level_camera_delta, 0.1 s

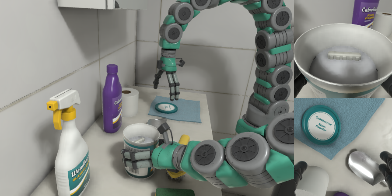R 90 317 852, -2 100 -1, 50 0 -87, 122, tips 0 -70 145, 12 69 147, -12 69 147. L -1 372 515, -65 36 67, 72 0 70, 86, tips 0 53 145, 12 -50 147, -12 -51 146. Camera 442, 2 38 92, 100 -5 0

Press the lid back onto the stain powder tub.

R512514543501503499500t500499500i500500500m500500500 L500500500500500500485t500478499i500518499m500520499
